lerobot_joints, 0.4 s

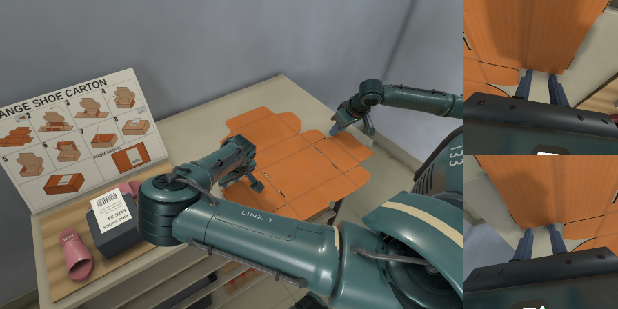R joints 44 43 -55 103 44 -83 49, 505 -217 15, 34 0 -94, 2 100 1, 30. L joints 93 43 -120 100 66 -53 67, 515 213 15, 33 -1 -94, 3 100 0, 31. Torso joints 356. Base. Camera 49 449 696, 60 -32 -73, -51 -86 -4
{"right_j1.pos": 44.0, "right_j2.pos": 43.0, "right_j3.pos": -55.4, "right_j4.pos": 103.0, "right_j5.pos": 44.2, "right_j6.pos": -83.2, "right_j7.pos": 49.5, "right_grip.pos": 27, "left_j1.pos": 92.5, "left_j2.pos": 42.9, "left_j3.pos": -119.7, "left_j4.pos": 100.5, "left_j5.pos": 66.1, "left_j6.pos": -53.0, "left_j7.pos": 67.5, "left_grip.pos": 28, "t1.pos": 356.2, "forward.pos": 0.0, "left.pos": 0.0, "turn_left.pos": 0.0}

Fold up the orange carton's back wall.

{"right_j1.pos": 46.1, "right_j2.pos": 41.8, "right_j3.pos": -48.8, "right_j4.pos": 95.2, "right_j5.pos": 56.2, "right_j6.pos": -85.4, "right_j7.pos": 51.5, "right_grip.pos": 74, "left_j1.pos": 94.1, "left_j2.pos": 41.7, "left_j3.pos": -117.2, "left_j4.pos": 101.0, "left_j5.pos": 70.6, "left_j6.pos": -57.5, "left_j7.pos": 72.0, "left_grip.pos": 63, "t1.pos": 361.3, "forward.pos": -0.1, "left.pos": 0.0, "turn_left.pos": 0.0}
